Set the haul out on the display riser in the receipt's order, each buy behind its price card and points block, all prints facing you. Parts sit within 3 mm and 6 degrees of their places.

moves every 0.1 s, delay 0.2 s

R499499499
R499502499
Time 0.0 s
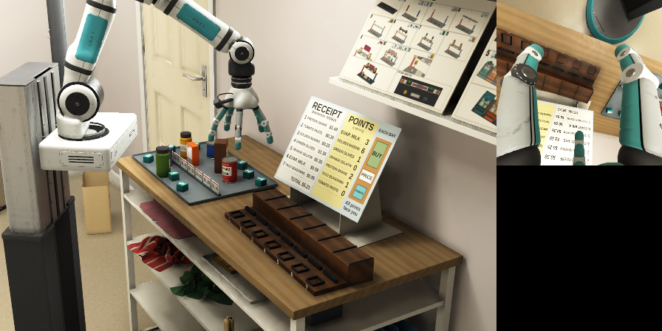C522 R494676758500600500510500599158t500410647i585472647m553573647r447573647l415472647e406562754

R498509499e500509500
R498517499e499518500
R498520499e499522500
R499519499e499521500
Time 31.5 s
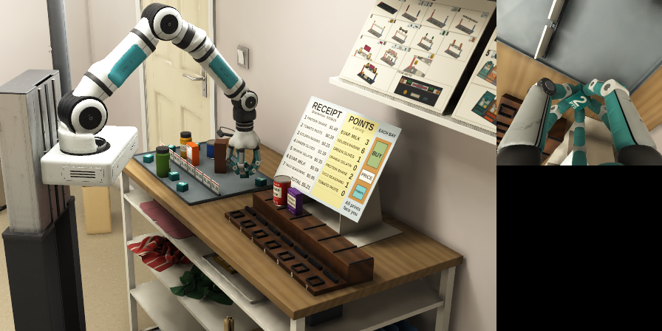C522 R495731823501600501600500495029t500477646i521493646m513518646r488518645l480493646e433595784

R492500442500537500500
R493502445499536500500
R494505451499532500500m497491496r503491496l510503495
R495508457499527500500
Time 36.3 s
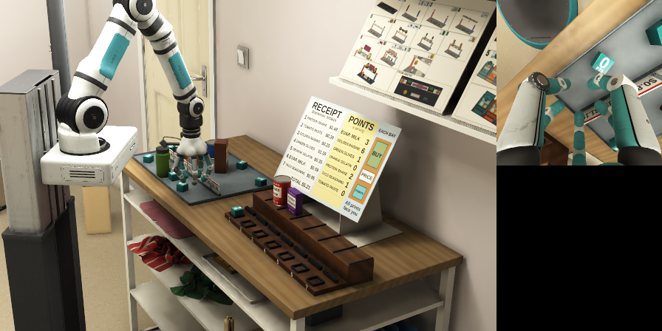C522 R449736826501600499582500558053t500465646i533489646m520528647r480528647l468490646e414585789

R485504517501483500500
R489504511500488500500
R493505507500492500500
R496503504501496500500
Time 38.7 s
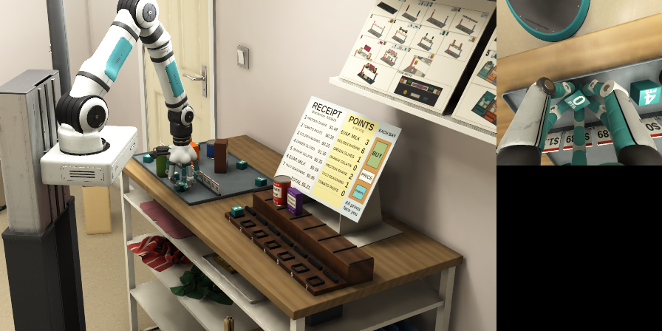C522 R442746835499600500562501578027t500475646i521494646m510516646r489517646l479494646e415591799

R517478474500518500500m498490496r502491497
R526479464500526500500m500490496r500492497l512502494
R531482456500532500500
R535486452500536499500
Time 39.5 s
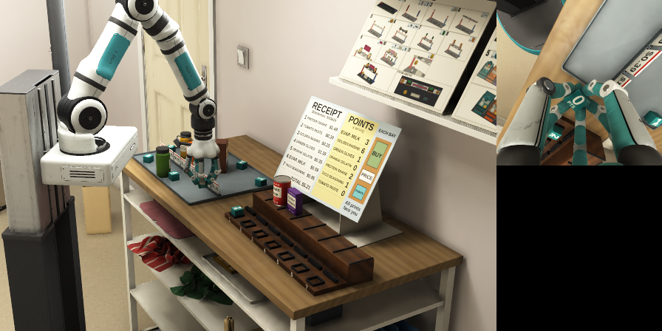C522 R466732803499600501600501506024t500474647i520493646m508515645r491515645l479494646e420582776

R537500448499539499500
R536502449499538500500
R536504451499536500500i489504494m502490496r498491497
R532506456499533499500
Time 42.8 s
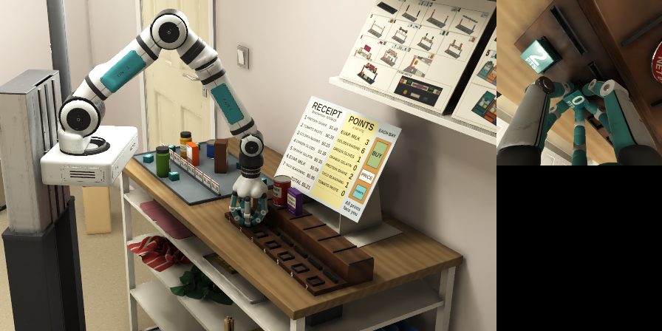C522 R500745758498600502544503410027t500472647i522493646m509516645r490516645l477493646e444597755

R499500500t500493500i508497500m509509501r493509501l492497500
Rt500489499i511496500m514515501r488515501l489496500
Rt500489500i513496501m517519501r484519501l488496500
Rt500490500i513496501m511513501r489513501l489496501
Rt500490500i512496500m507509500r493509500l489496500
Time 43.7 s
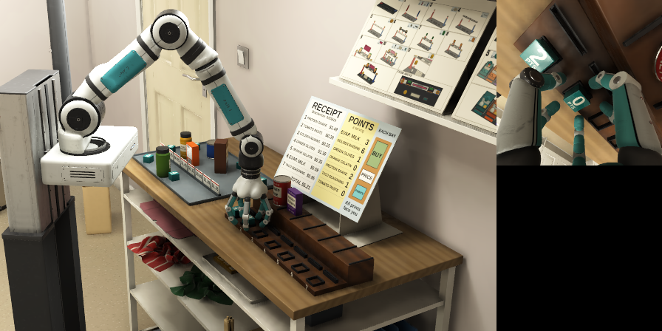C522 R499745758497600502544503410076t500453647i536488645m527536646r473536646l458486647e444598755

R501497500i514496502
R501496501i515496502
R501495501i516496502
R500490500i514497502
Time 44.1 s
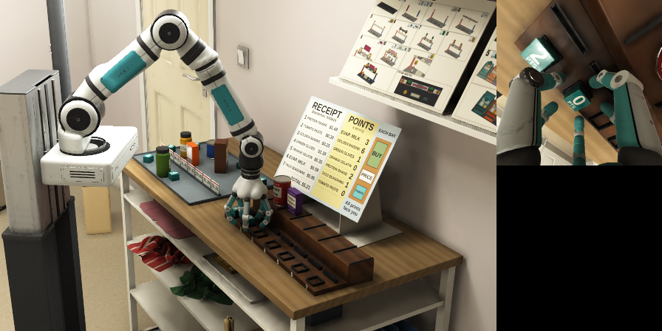C522 R499745758497600503544504411075t500454647i538487645m527537646r473537646l457486646e444597754

R499482500i512497502
R497474504500499500500i497501500
R497470509500498500500i492502499
R495471519499495501500i491503499
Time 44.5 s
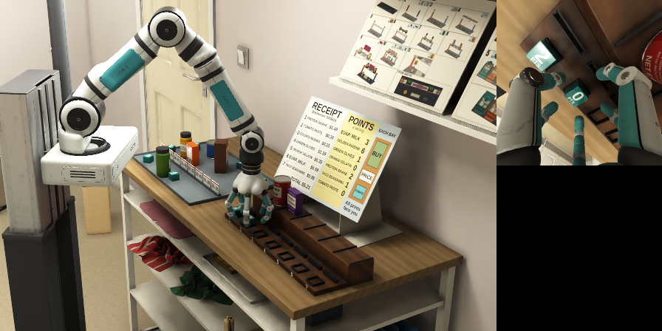C522 R500739759497600503545504411075t500454647i553483647m527537646r473537646l457486646e440593755

R493474529499493501500
R492478542499490501500i497501500
R490482551499488501500
R488485558500487501500
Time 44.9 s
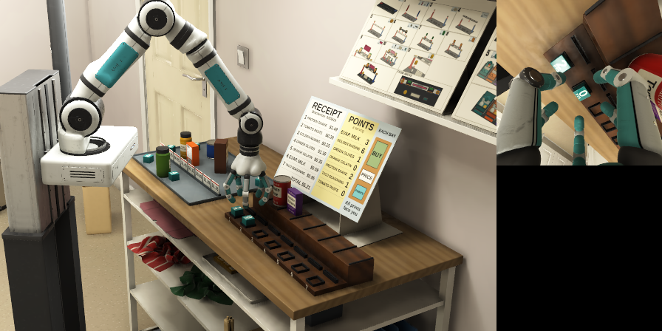C522 R497727769497600501552503415075t500454647i545486647m527537646r473537646l457486646e432587761

R488487560500486501500
R488489561500485501500
R487491561500485502500
R487492562500486502500
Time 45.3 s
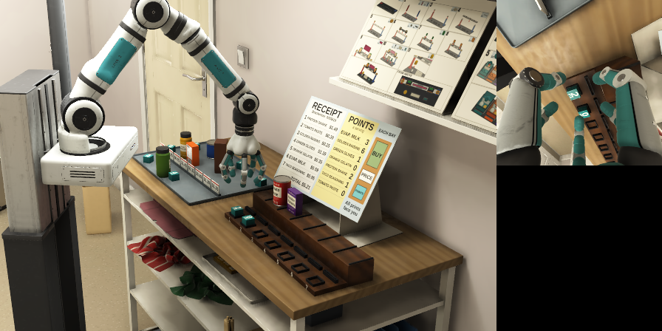C522 R492721795495600499569503427075t500454647i544486647m527537646r473537646l457486646e427586772

R488492562500486502500
R487493562500485502500
R487494562500485502500
R487494562500486502500
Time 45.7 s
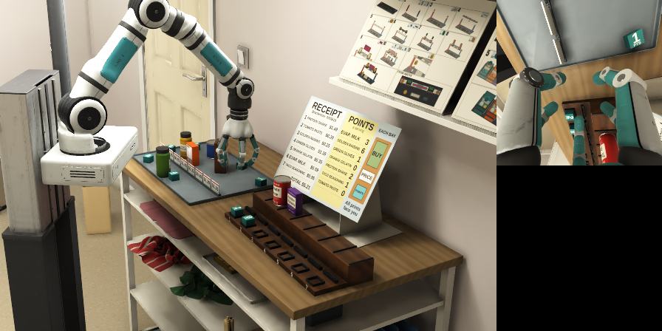C522 R487718823493600496583504445075t500454647i544486647m527537646r473537646l457486646e426590785

R488494561501486502500
R488495559501486502500
R488495556500487502500
R489496550500488502500
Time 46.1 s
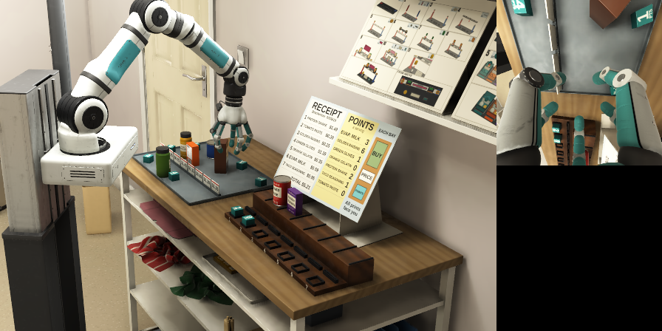C522 R482715851491599494593506464075t500454647i544486647m527537646r473537646l457486646e425597798

R491497543501490501500
R492498535501492501500
R493499529501493501500
R495501520501495501500
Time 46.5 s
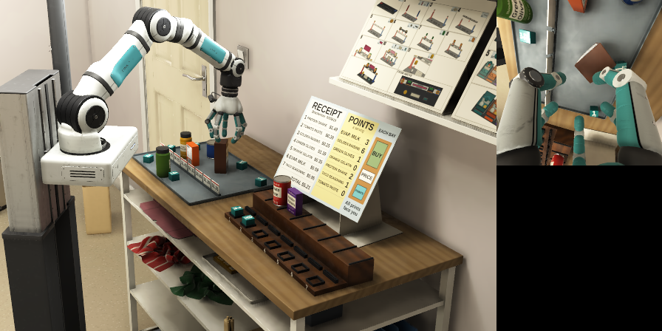C522 R477714872490599492598508481075t500454647i544486647m527537646r473537646l457486646e425606808

R497503512501497500500
R498502506
hold
R499498499500500500500
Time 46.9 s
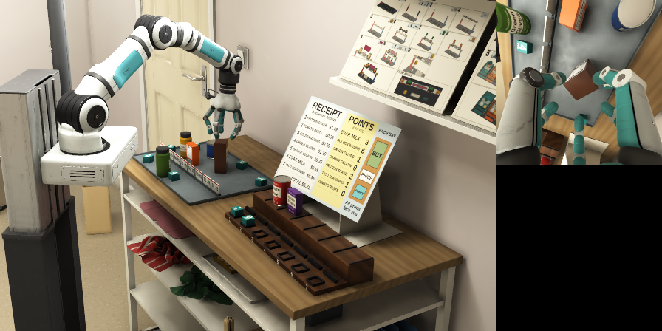C522 R476716881489599491599510488075t500454647i544486647m527537646r473537646l457486646e425611812

hold
hold
R498505499t500502500i498500500r501499500l501501500
R496511498t500505500i495501500m497497500r503496500l504502500
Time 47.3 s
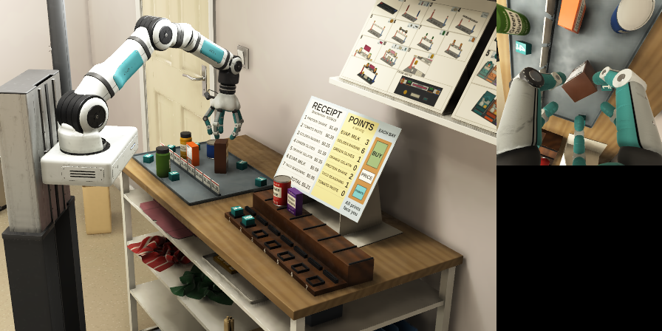C522 R476715881489599491599510488075t500454647i544486647m527537646r473537646l457486646e425611812

R496516498501499500500t500505500
R498518499t500505500i495502500m497497500r503496500l505501500
R499516499500500500500t500505500i495502500m498497500r503496500l505501500
R499511499t500505500i495502500m498497500
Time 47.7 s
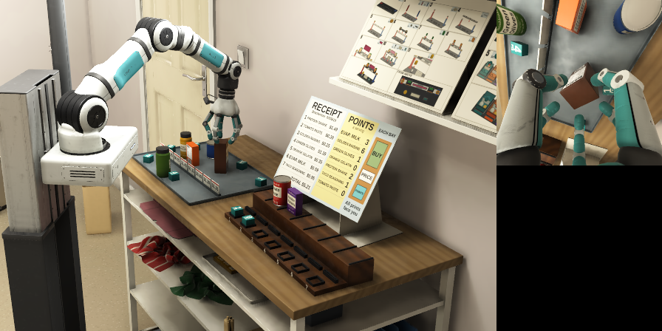C522 R475722881489599492599510489067t500459647i539487647m524534646r476533646l460488646e426613813

R498505499t500505500i495501500m498497500r503496500l504501500
Rt500505500i495501500m498497500r503496500l504501500
Rt500505500i500499500m498497500l504501500
Rt500505500i501500500m498497501r503496500l504501500
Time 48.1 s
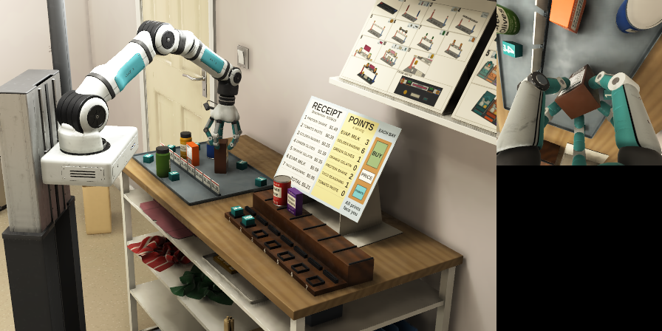C522 R475726881489599492599510488056t500465647i534489647m522531646r479529646l465489646e426615814

Rt500505500m498497501r503496500l499500500
Rt500499500m498497500l499500500
Rt500499500m497495500r499500500
Rm497495500r499500500
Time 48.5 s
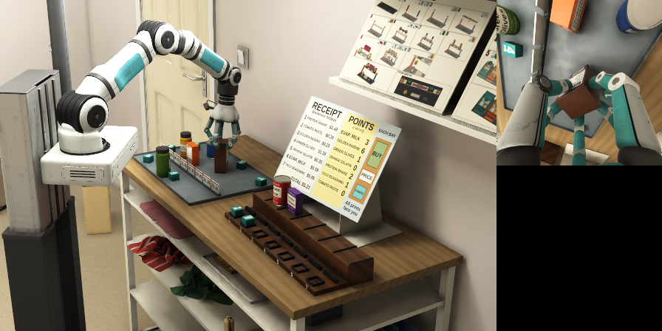C522 R475726881489599492599510488049t500469647i536489647m520528647r481526647l466489647e426615814

Rm497496500
Rt500505498i494501498m497496498r504495498l505502498
Rt500513495i484505494m491488493r510486493l516505494
R499498498t500520491i475508489m486480487r516479488l525508489
R500491497500501500500t500520491i474508488m486478487r515479487l526508488
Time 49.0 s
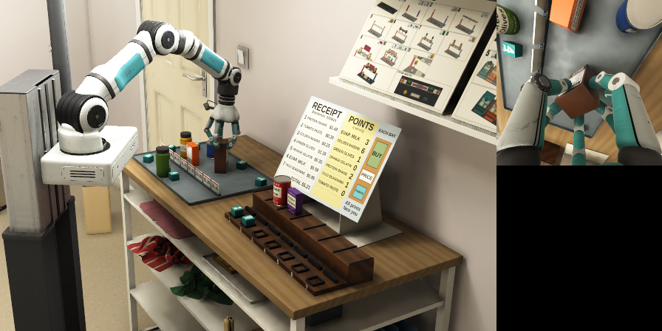C522 R475726881489599492599510488046t500468647i534489646m518525647r482525646l467489646e426615814

R501482495500504500500m489479488r513479488l524507488
R504475488500509499500t500520491i474507488r510479489
R507471480500515498500m491480489r509479489
R511469471500522497500r508479489l524506489
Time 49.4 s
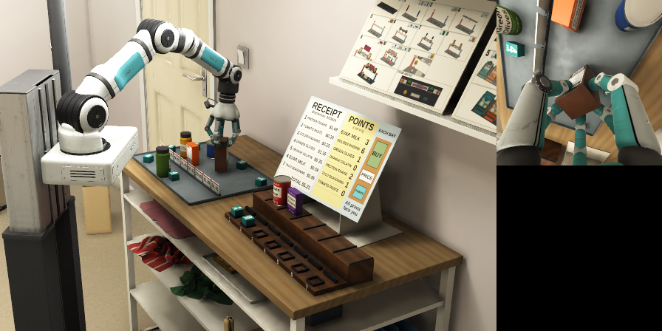C522 R475721879489599492598510484041t500469646i533490646m514523645r486524645l469491646e426611811

R514469463499528496500
R516471458499533496500m492479489r508478489
R518474455500535497500
R518477454501536497500
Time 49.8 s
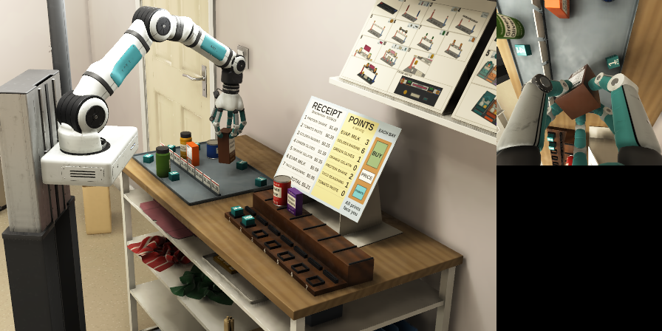C522 R481709866492600495586505449041t500469646i533490646m514523645r486523645l469491646e424598800

R518479454500536497500m494478489r507478489l525505488
R518482455500536498500
R518484455501536498500
R518486454501536498500m494478489r506478489l525506488
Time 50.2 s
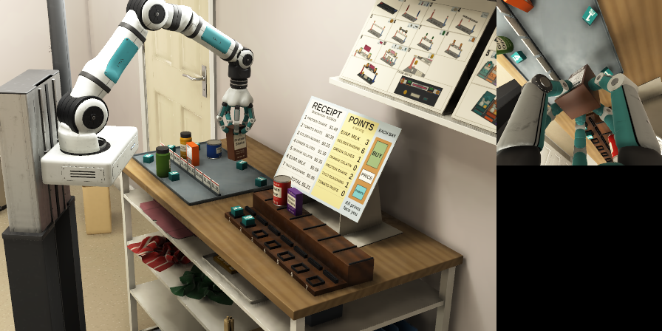C522 R490700846495600500547503412041t500469646i533490646m514523645r486523645l469490646e423589787

R518487454501536499500
R518490454502536499500t500520490i474508487m495478489r505478489
R518492454502536499500
R518495454503536500500
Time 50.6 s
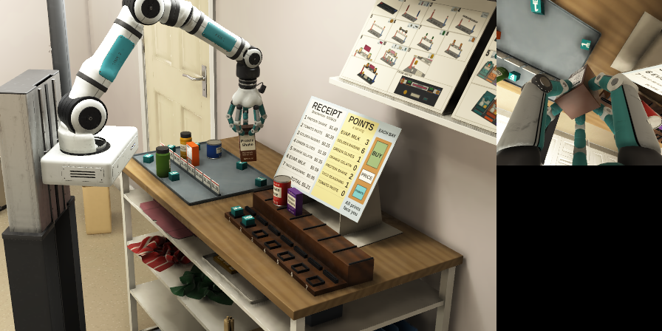C522 R499695826498600505492505400041t500469647i533490646m514523645r485523645l469490646e422584776

R518497455503535500500m496478490r504478489
R517501458503533501500
R515505461503530501500
R514510465502527501500m497478490r503478489
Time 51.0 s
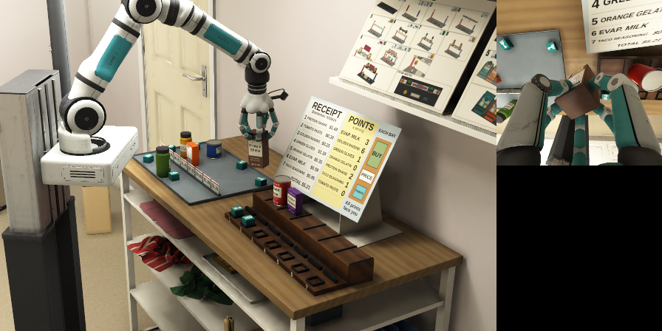C522 R508694807501600510442509419041t500469646i533490646m514523645r485523645l469490646e423582768

R511514470502523501500
R508517478502517501500
R505518485501511500500m498478490r502478490
R502517492500506500500
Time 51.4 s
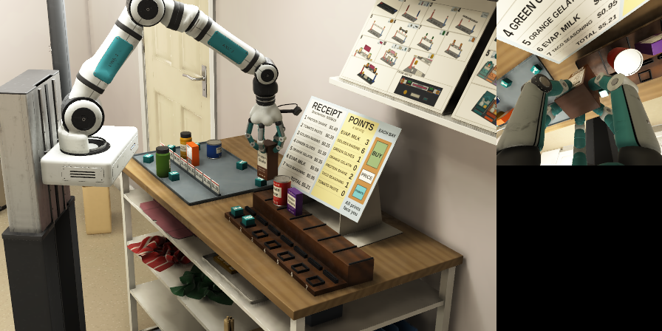C522 R514699793504599513415510448041t500469646i533490646m515523645r485523645l469490646e428584764

R499512496500503500500i473508487m499478491
R499506498
hold
Rm500478490r501477490l525507487
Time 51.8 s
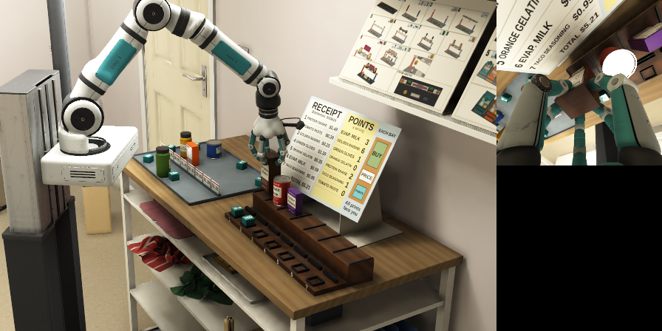C522 R515707790504599513411510456041t500469646i533490646m515523645r485523645l469490646e431586764

hold
R498498499
R498500499
R497503499500500499500t500521490i473509486m501478491r500477490
R497505499
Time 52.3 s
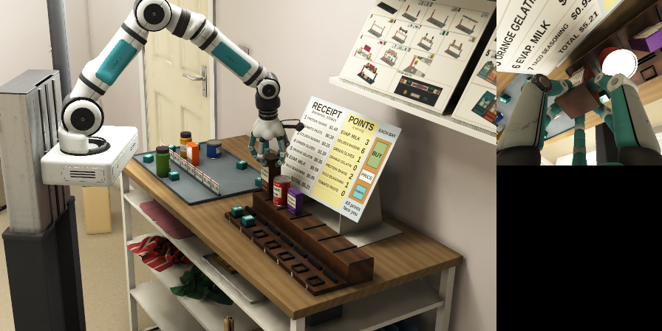C522 R515707790504599513411510455041t500468647i533489646m515522645r485522645l469490646e431586764

R498505499
R499504499
R499503499
R499501499r499477491l526507487
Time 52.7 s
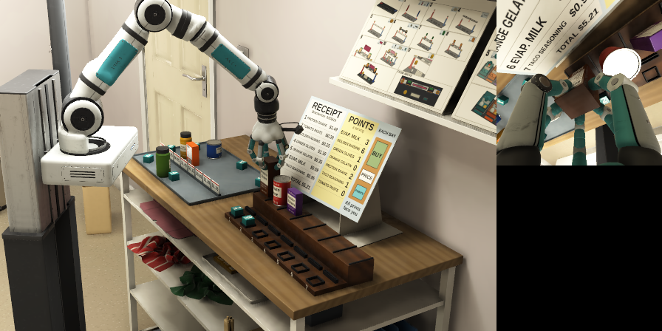C522 R515710790505599513411510455041t500468647i533489646m515522645r485522645l469490646e432587764

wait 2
Rt500511495i486504494m498490496r502490496l514504494
Rt500499500i499500500m500499500r501500500l501500500
Ri501500500m501500500r500501500l499500500
R498499499m501501500
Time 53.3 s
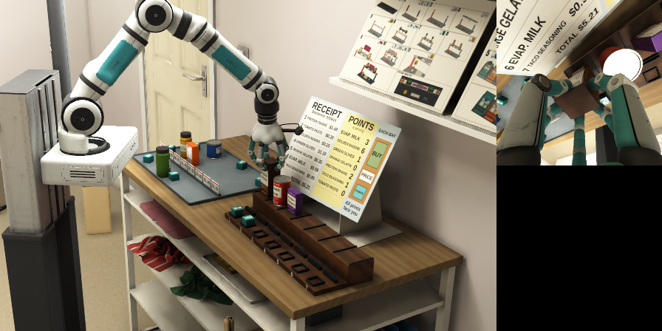C522 R515710790505599513411510455042t500467647i533489646m515523645r485523645l468489646e432587764

R498498499t500500499r499500500
R499496499i501500500m502501500r498501500l500500499
R499490499t500496500i504499500m504504500r496504500l496499500
R498482500499499500500t500491500i509497500m509509501r491510500l491497500
R495478504499496499500t500490500m508510501r492510501l489497501
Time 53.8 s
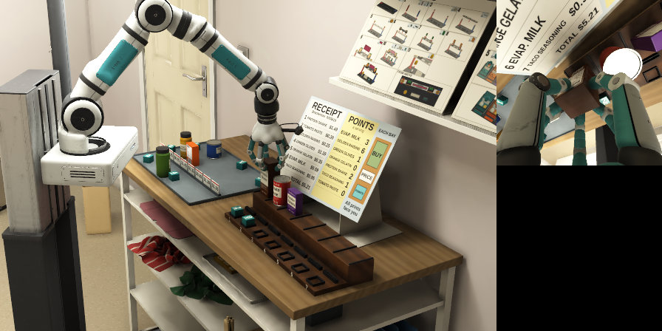C522 R515710790505599513411510456046t500465646i535489646m516525645r483524646l466489646e431587764

R492479510500492499500t500494500i505498500l494498500
R488485517500486498500t500499500i501500500l499500500
R484491524499480498500i498500500m502501500
R480496530499474497500
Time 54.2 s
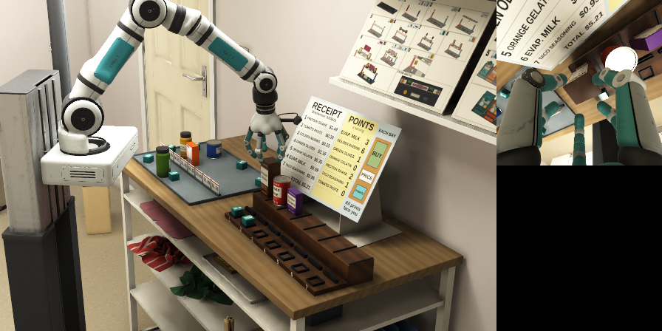C522 R513701793505599513416511447069t500456647i543486646m524534646r476534646l457486646e426583765

R477500536499470496500m501500500l501500500
R473503540498466496500
R472505543498464496500
R471507544499463496500
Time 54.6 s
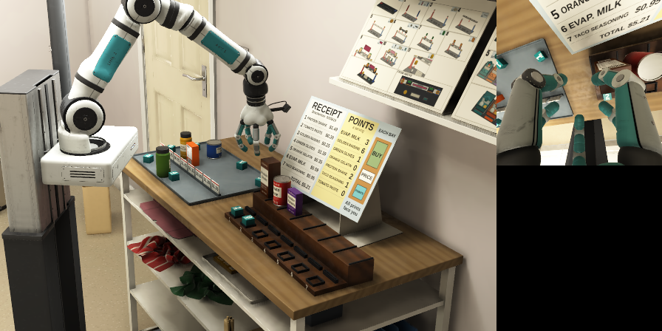C522 R504700808505599512445513418069t500457647i541486646m525534646r475535647l458487646e421581770

R471508544499463495500
R471509544499463495500
R470510544499463496500
R471510544499463496500
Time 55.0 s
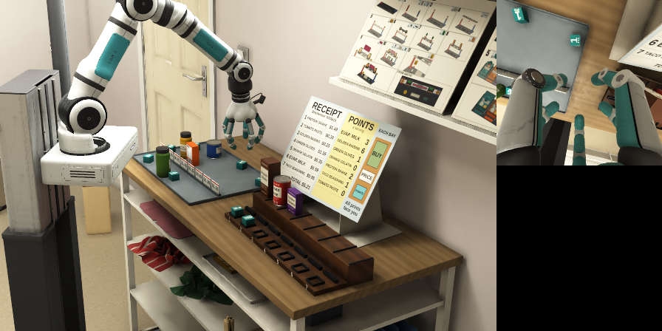C522 R491704828505599512499512401069t500457647i541486646m525534646r475535647l459486646e418582778

R471510544499463496500
R471510544499463496500
R471510545499463495500
R471510545500463495500
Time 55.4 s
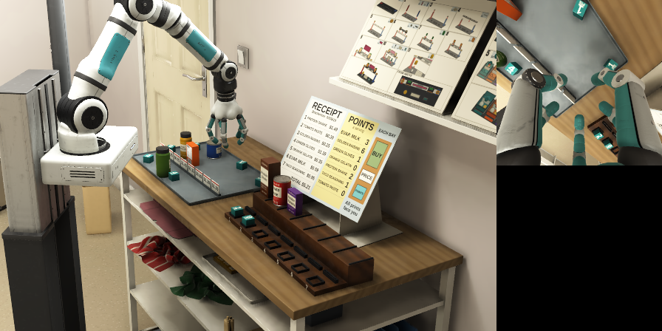C522 R479709848504599512554508416069t500457647i541486646m525534646r475535647l459486646e416585787

R471511544499463496500
R472511544499463496500
R472511544499463495500
R472511542499464495500
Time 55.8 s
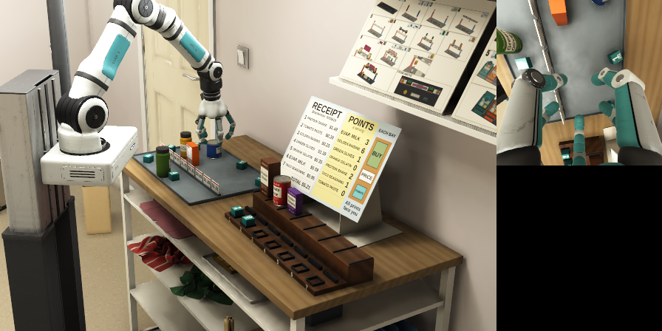C522 R466714868504599512591501459069t500457647i541486646m525534646r475535647l459486646e413590798

R473511540500466496500
R477510535500470497500
R480508530500474497500
R483507525500478497500
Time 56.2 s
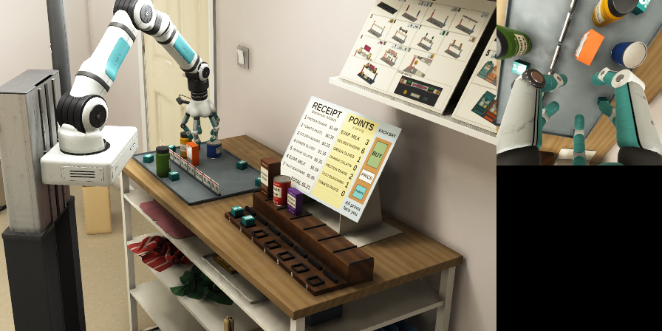C522 R454720887504599513599494512069t500457647i541486646m525534646r475535647l459486646e410597809

R486507520500483498500
R490507514500488498500
R494506509500492499500
R497503504500496500500
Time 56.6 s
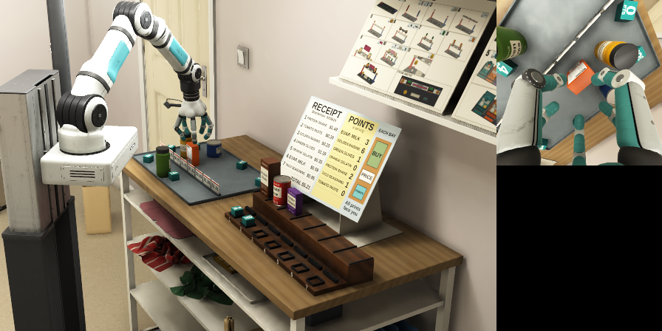C522 R447724897504599513591491541069t500457647i541486646m525534646r475535647l459486646e409602815

hold
hold
hold
hold
hold
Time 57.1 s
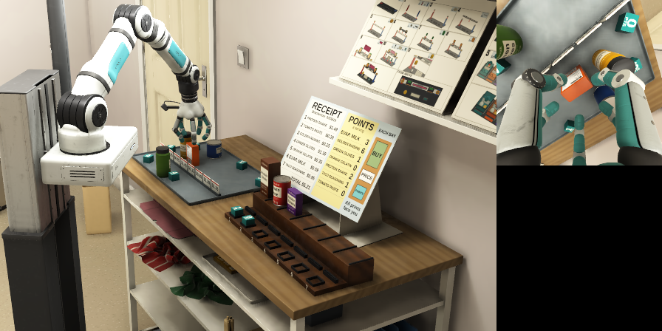C522 R446725899504599513588490546069t500457647i541486646m525534646r475535647l459486646e409603816

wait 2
R500505499
R500511499
R499516499501500499500
R499517500
R499515499
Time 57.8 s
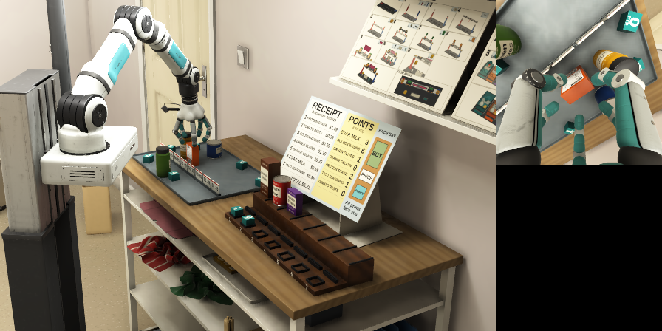C522 R447729899504599513588490546069t500457647i541486646m525534646r475535647l459486646e409605817

R500511499
R500505499
hold
hold
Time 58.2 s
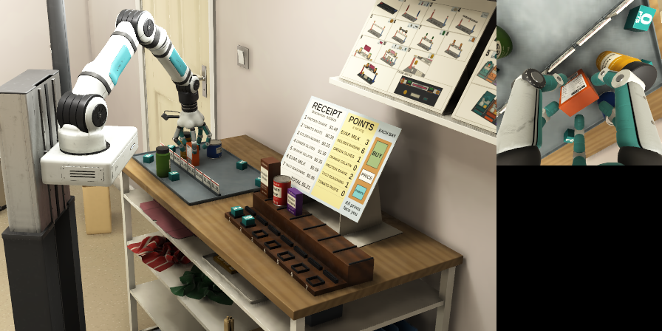C522 R447735899505599514588489546069t500457647i541486646m525534646r475535647l459486646e410608819

Rt500502500i499501500m499499500r501499500l501500500
Rt500505500i496502500m497496500r503496500l504502500
Rt500508500i492503500m495494500r505493500l508503500
Rt500510500i490503500m494492500r506491500l510503500
Rt500511500i489503500m493491500r507490500l511503500
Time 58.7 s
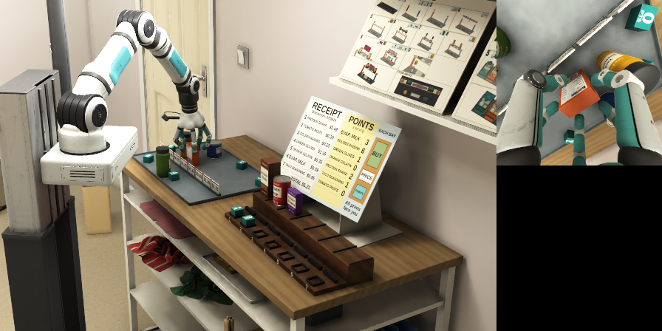C522 R447735899505599514588489546062t500462647i538488646m523532646r477532647l462488646e410608819

Rt500512500i501500500m493491500r507490500l499499500
Rt500512500i501499499m493490500r507490500
Rt500512500m493490500r507490500l498499499
Rm493490500r506491500
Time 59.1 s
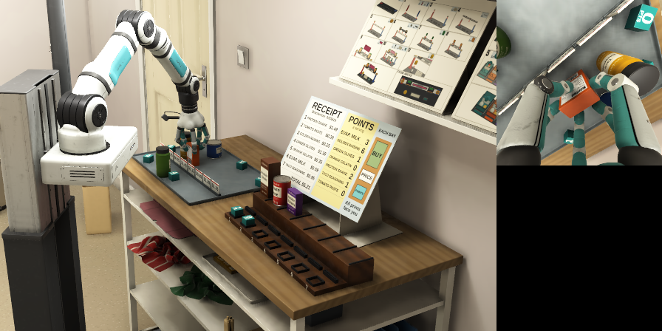C522 R447735899505599514588489546035t500475647i537489647m516522647r485521647l464488647e410608819

Rt500503498i493502498m498497498r503496497l506502499
Rt500511492i483505494m492489491r508488490l516505494
Rt500518488i475508489m488481484r513480483l525508489
R500498499t500520488i473508488m487479484r514479483l526508488
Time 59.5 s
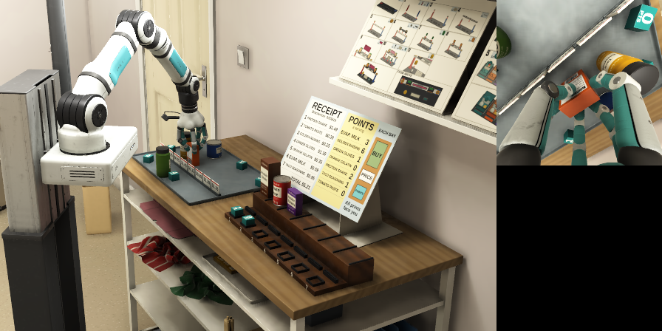C522 R446735899505599514588489546027t500478647i535489646m512518647r488517647l465489646e410608819

R500491498500501500500m489481487r512480486
R501482496m490482488r511481487
R503474491500504501500m491482488l525507489
R507468485500507501500i474507489r510480487
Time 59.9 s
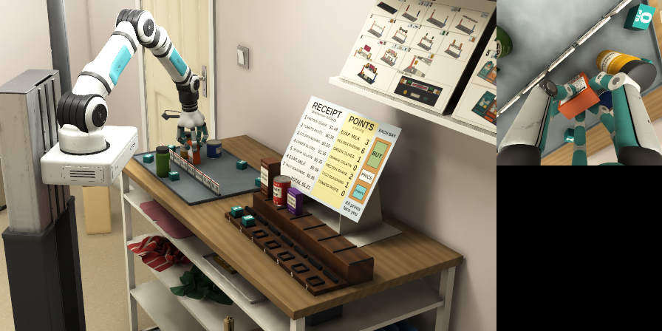C522 R447732899505599514589489545024t500479646i534489646m510516645r490516645l466490645e410605817

R512463477500511502500
R517461468499515503500
R522463460499520503500m492481488r509480488l525506489
R526466455499523503500
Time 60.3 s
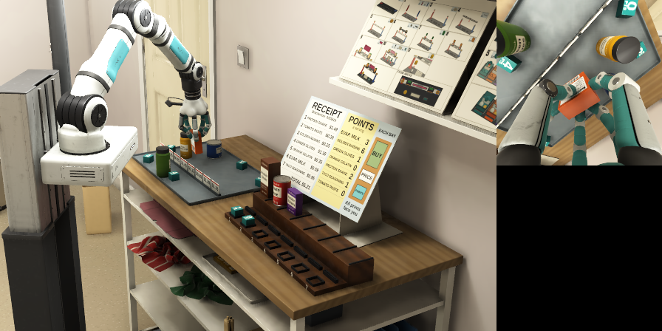C522 R452716889504599513595492530024t500479646i534489646m510516645r490516645l466490645e409595808

R527470452499524503500
R528473450498525503500
R529476448498525503500
R529478448498526502500i474506489m493481489r508480488l526506489
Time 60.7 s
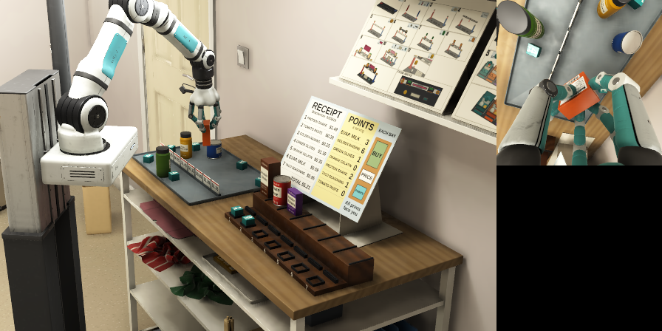C522 R464703869503599510600497494024t500479646i534489646m510516645r490516645l466489645e410585793

R529481447498527502500
R530483447498527502500
R530484446498526502500
R530485446499526502500m494481489r507480488
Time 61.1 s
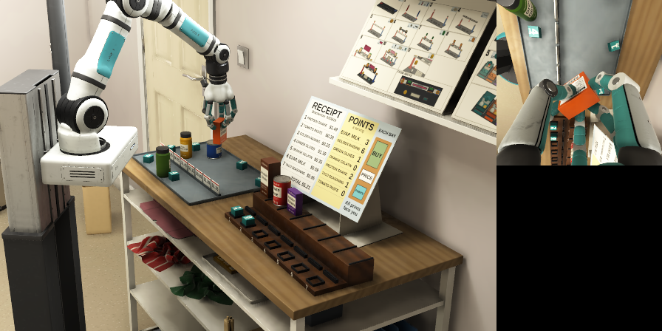C522 R478695846503600507589500455024t500478646i534489646m510516645r490516645l466489646e411580782

R530487446499527502500
R530488446498527501500
R530490446497527501500
R530491445498528501500i473506488m495481490r506480489l526506488
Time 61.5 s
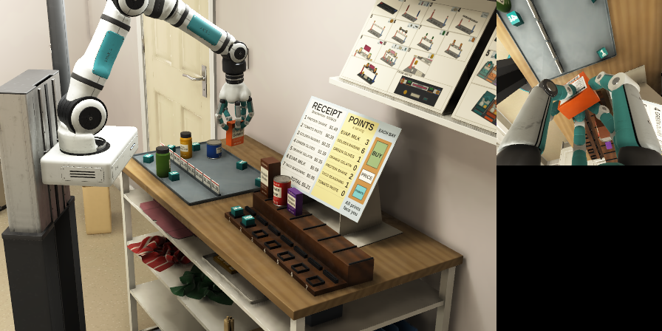C522 R492689822502600505564502423024t500478646i534489646m510516645r490516645l466489646e413578773

R530492445498528501500
R530493445498527500500
R530496445498527500500
R530497445498528500500
